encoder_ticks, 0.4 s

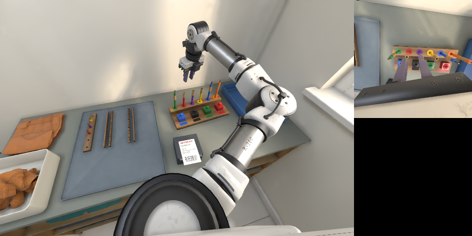R joints 54 96 -80 83 94 -91 -2, 836 -108 1051, 15 8 -99, 52 -85 2, 28. Torso joints 678. Base. Camera 245 -6 1464, 62 -5 -78, -7 -100 0
2664,3135,1142,2993,3114,1012,2026,28,678,0,0,2048

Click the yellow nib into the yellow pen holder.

2560,3141,1135,3052,3136,1001,2026,28,679,0,0,2048
